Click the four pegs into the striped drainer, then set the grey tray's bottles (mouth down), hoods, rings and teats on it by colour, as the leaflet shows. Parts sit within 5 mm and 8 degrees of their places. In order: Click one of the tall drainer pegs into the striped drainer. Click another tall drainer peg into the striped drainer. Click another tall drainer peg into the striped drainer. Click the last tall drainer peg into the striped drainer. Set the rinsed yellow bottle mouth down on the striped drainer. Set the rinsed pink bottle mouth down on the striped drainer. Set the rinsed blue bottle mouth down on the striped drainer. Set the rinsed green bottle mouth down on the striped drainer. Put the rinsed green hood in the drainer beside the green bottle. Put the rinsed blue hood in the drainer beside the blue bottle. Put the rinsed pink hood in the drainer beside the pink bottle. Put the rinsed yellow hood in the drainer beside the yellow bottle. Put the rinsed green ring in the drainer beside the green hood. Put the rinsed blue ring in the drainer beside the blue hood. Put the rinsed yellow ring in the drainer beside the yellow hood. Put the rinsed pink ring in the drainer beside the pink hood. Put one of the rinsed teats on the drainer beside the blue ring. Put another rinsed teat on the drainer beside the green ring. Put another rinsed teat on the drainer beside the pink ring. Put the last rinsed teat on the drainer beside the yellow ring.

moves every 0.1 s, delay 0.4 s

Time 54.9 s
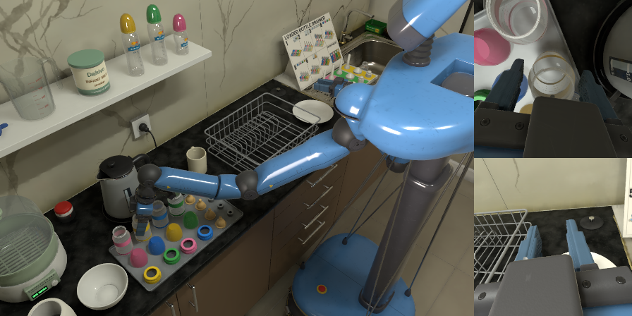C541 R593739653416512553553500585036e669776561 L418771474471596494480500598069e513733486

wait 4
L500500499
hold
hold
hold
R499499499499499501500 L500489500
R498499497497499501500 L501476500
R498498495496498501500 L503462501
R497497494495497502500 L505454503
R496496493494497503500 L508453506504500504500
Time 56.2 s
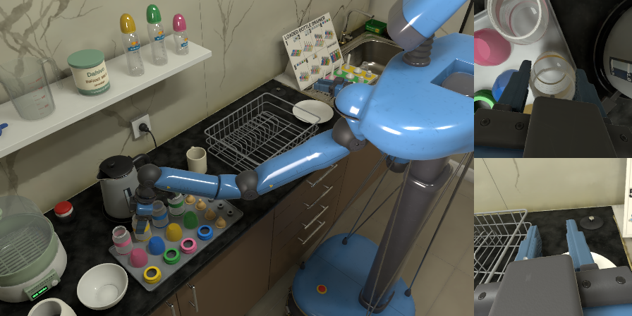C541 R593739653416512553553500585036e669776561 L418770474471596494480500598056e513733486

R495496491493496504500 L510456509509500507500
R495496490492495504500 L513462510512501509500
R495495490491495504540 L514464511514501511500
R494495490491496504540 L516467512515502512500
R494495490492496504540 L519467514515503513500
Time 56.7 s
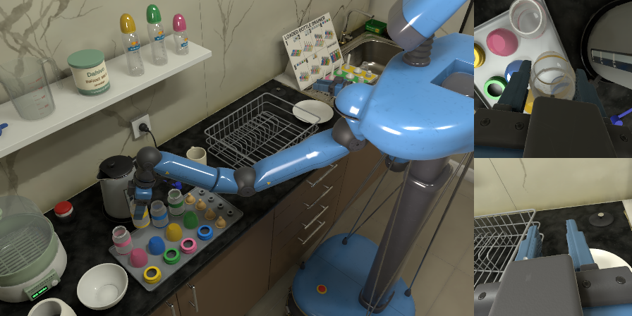C541 R591738650413513548549509587036e668776563 L420750476468595496480497598056e510729485

R494495490492495504535 L522467516515503513500
R494495490491495504500 L525467518515504512500
R494495490491495504500 L529467520515505511500
R494495490491495504500 L532466521515506511500
R494495490492495504500 L535465522514508511500
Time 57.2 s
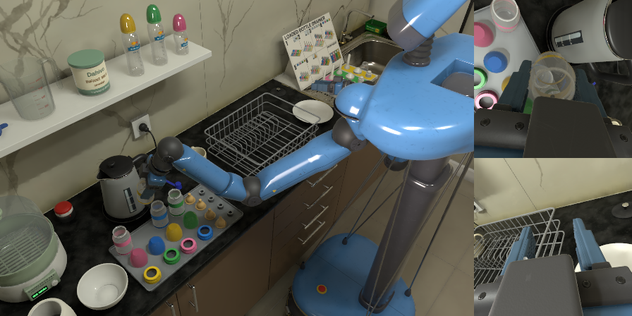C541 R588735645409513538541526587060e667777565 L429731482449584520486469594056e515736480

R494495489492495504500 L538464524514509510500
R495495490491495504500 L540464525513510508500
R495495490491495504500 L540465526512510507500
R495495490491495504500 L542470528510511505500
R494495490492495504500 L543476531509512503500
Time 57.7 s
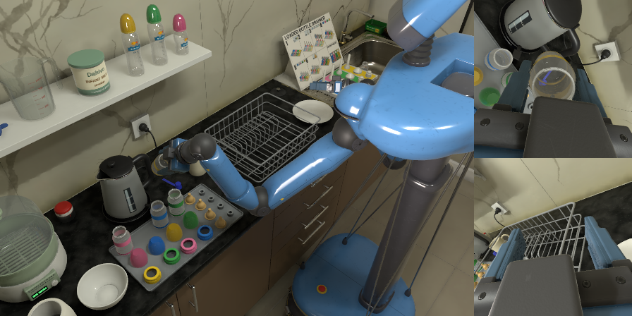C541 R584733639405512528530544585080e666777567 L445712493436562545504444583056e522744477

R494494490492496504500 L544482534508512501500
R494494490491496504500 L545489537507512499500
R495495490491495504500 L544496540506513497500
R495495491492495504500 L543502541505514495500
R495494490492495504500 L541509542505514493500
